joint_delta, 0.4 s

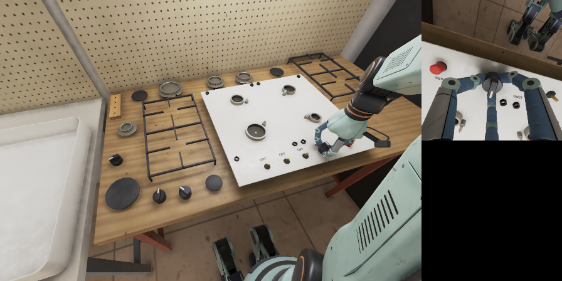R joints 47 2 116 9 55 -127, 262 -273 884, -3 0 -100, 25 97 -1, 29, tips 0 -21 145, 20 12 145, -20 12 145. Torso joints 109. Base. Head -17 53. Camera 65 188 1349, 58 -18 -79, -30 -96 0

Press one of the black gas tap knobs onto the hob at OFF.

R506504521524464486485t500532480i460478467m538476469 B500500500
